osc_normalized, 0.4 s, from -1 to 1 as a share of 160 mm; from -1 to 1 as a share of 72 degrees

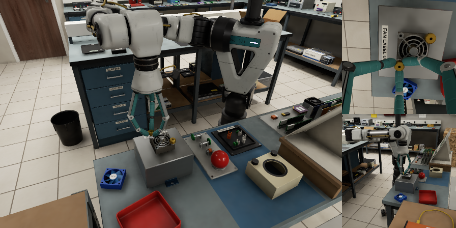R 531 -128 131, 0 0 -100, 89 45 0, 12, tips 0 -12 199, 11 6 199, -10 7 199. Camera 924 178 531, -71 -42 -56, -51 86 0

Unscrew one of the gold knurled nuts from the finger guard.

[-0.001, -0.005, 0.008, 0.000, 0.000, 0.000, 1.00, 0.000, 0.000, 0.000, 0.000, 0.000, 0.000, 0.000, 0.000, 0.000]
